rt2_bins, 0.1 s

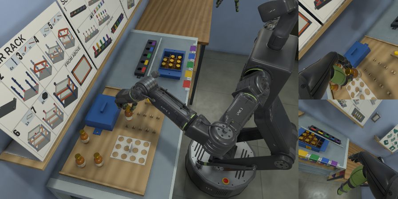R 313 -372 1168, 0 0 -100, 100 0 0, 96, tips 15 -12 123, 21 106 124, 4 106 125, -13 107 122, -28 104 102. L 485 465 1034, 0 -1 -100, -100 3 0, 18, tips 15 -29 124, 23 -61 125, 6 -64 125, -10 -43 56, -22 -42 51. Base. Camera 112 955 1778, 32 -58 -75, -88 -48 0

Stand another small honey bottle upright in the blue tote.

0 128 128 128 128 128 128 0 128 128 128 128 128 128 128 128 128 128 128 128 128 128 128 131 109 128 127 129 125 247 128 128 128 128 128 128 128 128 128 128 128 128 128 128 128 128 128 128
